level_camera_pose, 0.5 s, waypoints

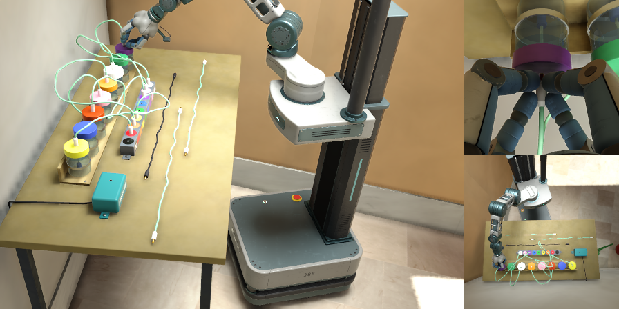R -355 918 1890, -67 73 14, -65 -48 -59, 15, tips 0 -15 155, 14 0 153, 0 18 155, -19 0 156. Base. Camera 1049, 4 61 79, 100 -6 0
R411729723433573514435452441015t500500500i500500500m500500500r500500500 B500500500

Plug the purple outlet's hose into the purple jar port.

R411732722434574514435452441000t500506497i490500495m500485492r516500492
